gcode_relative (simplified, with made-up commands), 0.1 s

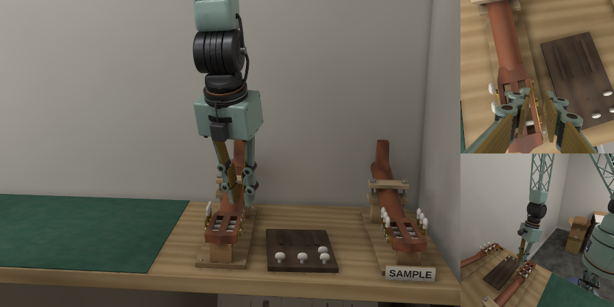R 522 456 145, 11 33 -94, 94 -34 -1, 24. Camera 632 -880 513, -10 97 -20, 99 10 1

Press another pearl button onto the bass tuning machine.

G91 G1 X20.3 Y-1.7 Z0.3 A-0.4 B-0.4 C-6.1 S24.0
